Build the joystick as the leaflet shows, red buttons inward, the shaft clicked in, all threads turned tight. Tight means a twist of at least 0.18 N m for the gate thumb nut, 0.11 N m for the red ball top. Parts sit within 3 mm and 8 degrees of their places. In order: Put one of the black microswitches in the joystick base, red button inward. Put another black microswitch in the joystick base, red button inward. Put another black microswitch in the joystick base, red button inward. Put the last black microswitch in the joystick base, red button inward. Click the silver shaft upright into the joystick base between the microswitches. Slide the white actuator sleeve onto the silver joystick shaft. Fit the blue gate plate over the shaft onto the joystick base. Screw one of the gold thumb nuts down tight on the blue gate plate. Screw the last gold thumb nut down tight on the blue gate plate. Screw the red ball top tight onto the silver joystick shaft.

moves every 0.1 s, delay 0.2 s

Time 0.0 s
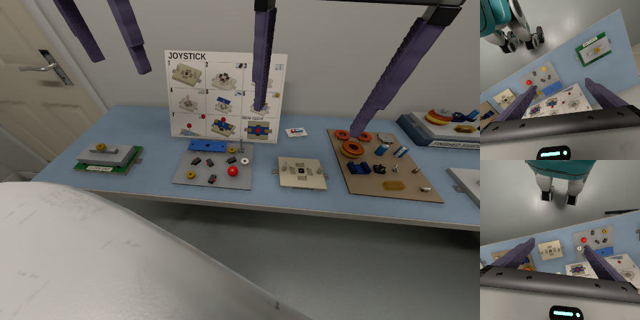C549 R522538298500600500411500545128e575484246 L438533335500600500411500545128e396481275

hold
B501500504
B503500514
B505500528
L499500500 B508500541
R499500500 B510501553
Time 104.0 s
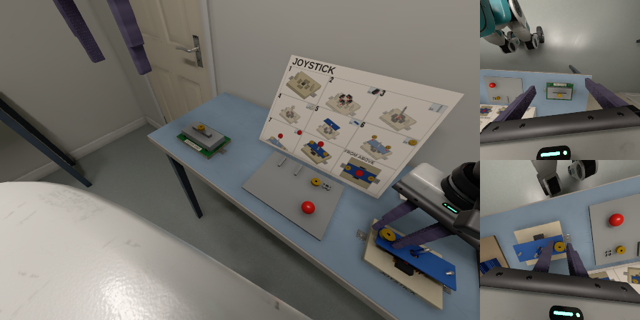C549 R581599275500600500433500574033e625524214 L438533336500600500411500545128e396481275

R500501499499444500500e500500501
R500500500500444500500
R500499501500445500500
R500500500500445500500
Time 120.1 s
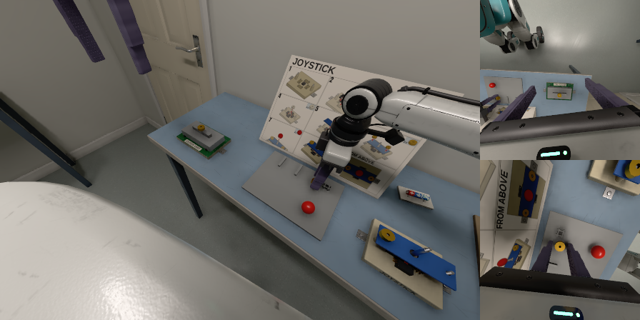C549 R557609317500600500451500413037e599534255 L438533336500600500411500545128e396481275

hold
R500500500500500500475
hold
hold
hold
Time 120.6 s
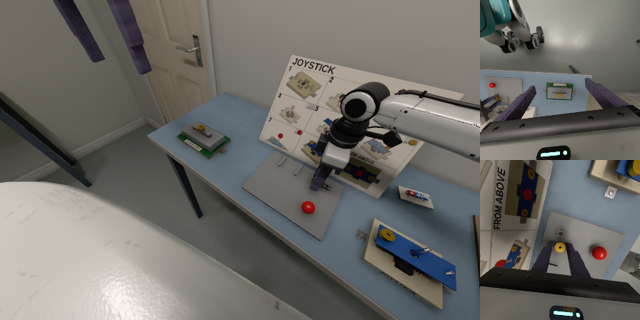C549 R557609317500600500451500413037e599534255 L438533336500600500411500545128e396481275

hold
hold
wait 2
R500492500
R500483500
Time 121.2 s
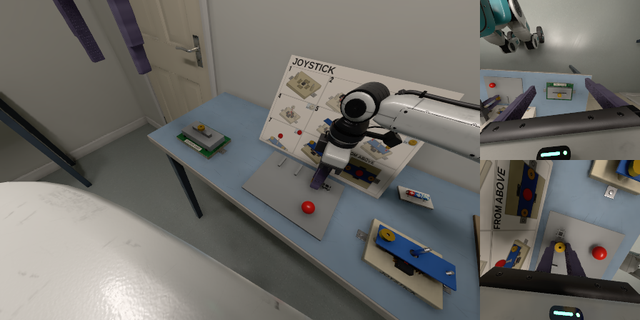C549 R557609317500600500451500413025e599534255 L438533336500600500411500545128e396481275

R500470500
R501459498500499500500e501476496
R507454492500492500500
R513457484500483500500
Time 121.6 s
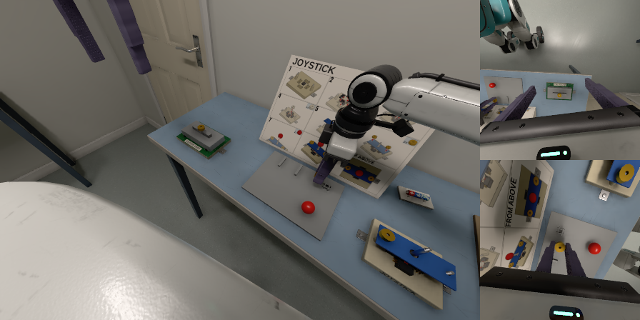C549 R557597316500600500451500413025e599528254 L438533336500600500411500545128e396481275

R521472472499472500500
R528486463499463500500
R532496459499459500500e533502461
R532499459499458500500e530502459
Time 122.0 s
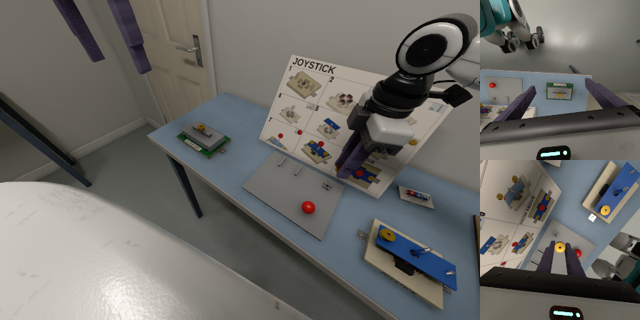C549 R566584305500600500489500401025e609523244 L438533336500600500411500545128e396481275

R532500459499458500500
R532500459499457500500
R532501458499457500500
R532501458499457500500
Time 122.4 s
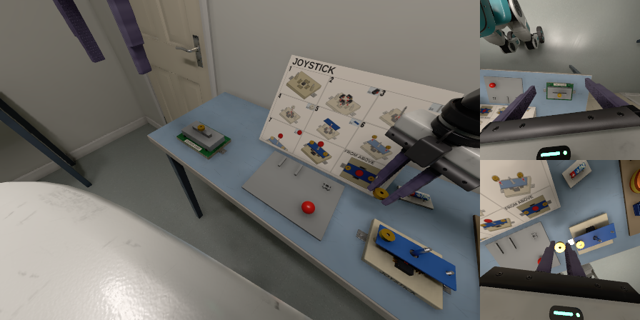C549 R580584287500600500551500414025e621525225 L438533336500600500411500545128e396481275

R532500459499457500500
R531501460499458500500e510506450
R529507461500460500500e505506452
R526514465500464500500
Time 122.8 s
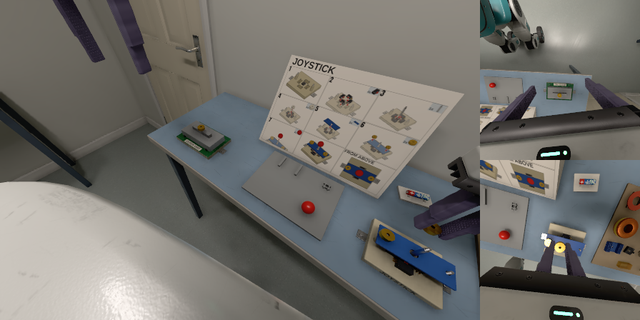C549 R594584269500600500592500462025e628529203 L438533336500600500411500545128e396481275

R519522476499475500500
R510525487499486500500
R504521495500493499500
R501513498
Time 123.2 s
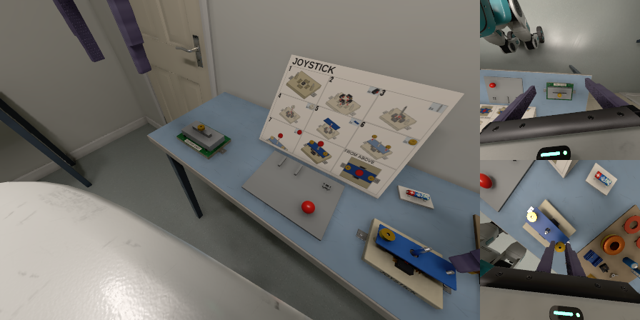C549 R603593258499600500600501500025e628534188 L438533336500600500411500545128e396481275

R500506500500500500500
hold
hold
hold
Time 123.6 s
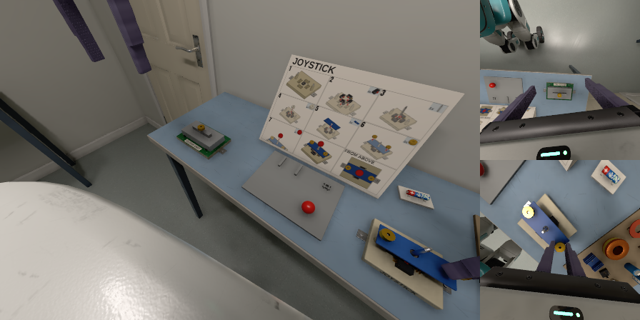C549 R603596258500600500600500502025e628535187 L438533336500600500411500545128e396481275

hold
R500500500500495500500
R500501500500490500500
R500503500500490500500
R500505500500492500500
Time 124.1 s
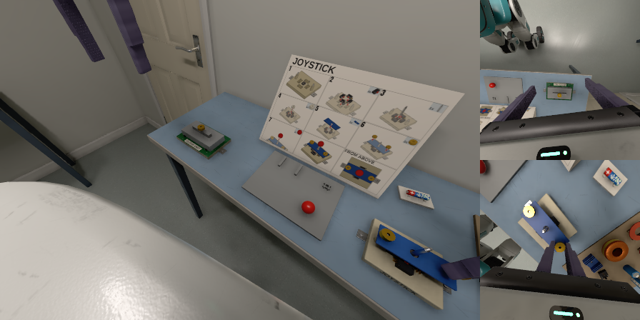C549 R603596258500600500600500509025e628535187 L438533336500600500411500545128e396481275

R500506499
R500505500500500500500
R500503500500509500500
R500501500500520500500
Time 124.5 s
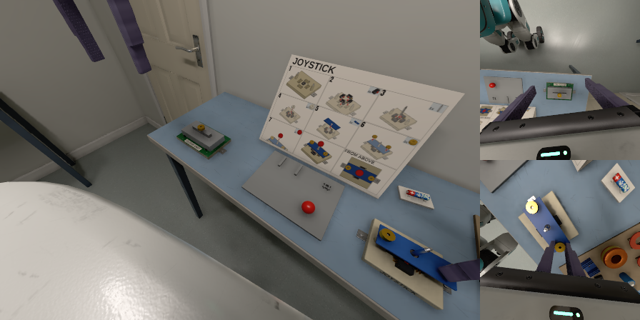C549 R603599258500600500599500516025e628535187 L438533336500600500411500545128e396481275

R500501500500535500500
R500501500500548500500e500498498
R500501500500554500500
R500500500500555500500
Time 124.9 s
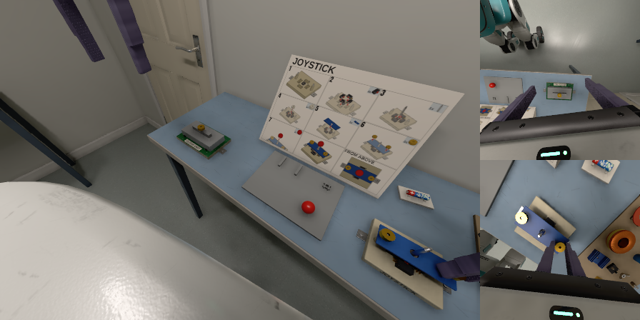C549 R603599258500600500594500467025e628536187 L438533336500600500411500545128e396481275

R500500500500555500500
R500500500500555500500
R500500500500556500500e499497500
R500500500500556500500
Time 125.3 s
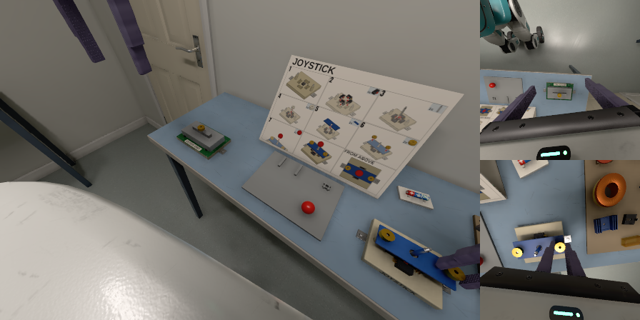C549 R603599258500600500539500408025e628536187 L438533336500600500411500545128e396481275

R500500500500555500500
R500500500500555500500
R500500500500555500500
R500500500500555500500e500497501 Le501500500
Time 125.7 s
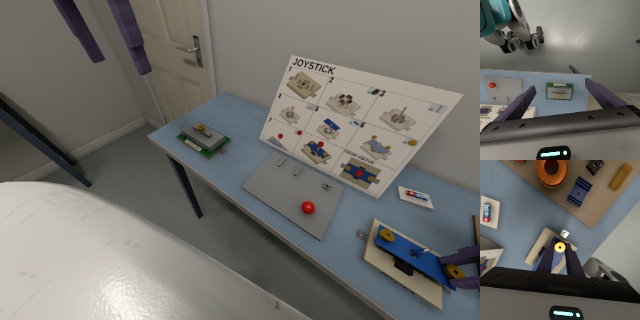C549 R603599258500600500458500409025e628536187 L438533336500600500411500545128e396481275

R500500500500555500500
R500500500499555500500
R500500500499556500500
R500500500500556500500
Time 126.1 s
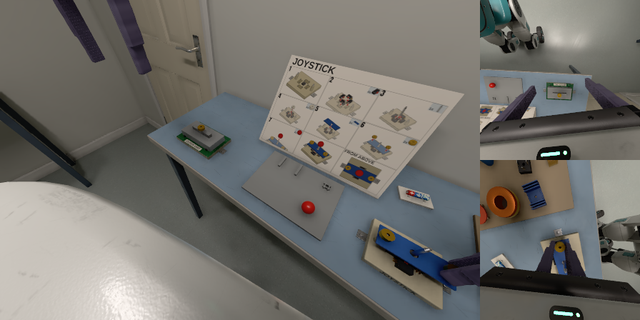C549 R603599258500600500405500470025e628535187 L438533336500600500411500545128e396481275

R500500500500555500500
R500500500500555500500e499497501
R500500500500555500500
R500500500500556500500
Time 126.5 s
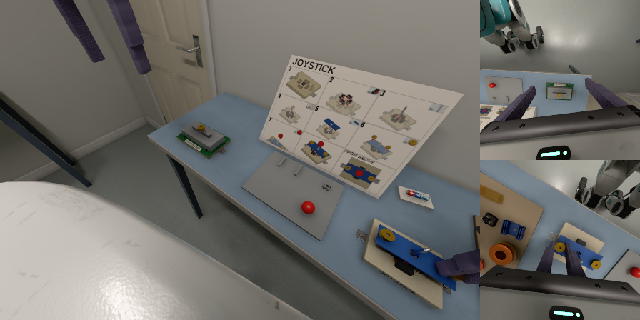C549 R603599258500600500414500551025e628535187 L438533336500600500411500545128e396481275

R500500500500556500500
R500500500500555500500
R500500500500555500500e499497502
R500500500500555500500
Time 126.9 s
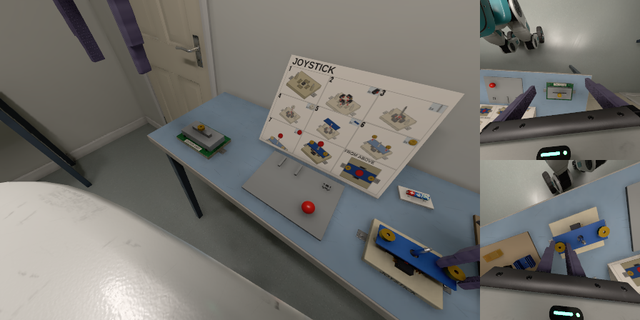C549 R603599258500600500480500598025e628535187 L438533336500600500411500545128e396481275

R500500500500555500500
R500500500499553500500
R500500500500542500500
R500500500500528500500
